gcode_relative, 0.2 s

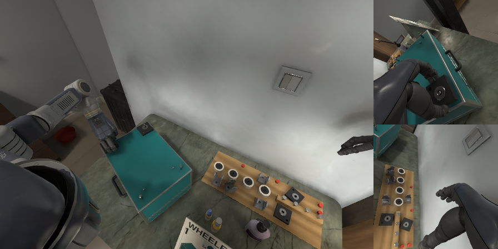R 473 -337 386, 0 0 -100, 64 77 0, 96, tips 15 -12 123, 21 106 124, 4 106 125, -13 107 122, -28 104 102. L 370 482 214, 4 -2 -100, 49 87 0, 53, tips 15 -9 124, 24 -78 125, 6 -77 125, -10 -43 56, -22 -42 51. Base. Camera 107 29 781, 63 24 -74, 36 -93 0

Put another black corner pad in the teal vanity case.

T2 G91 G1 X-0.1 Y-0.1 Z-5.2 A0.0 B0.0 C0.0 S38.5
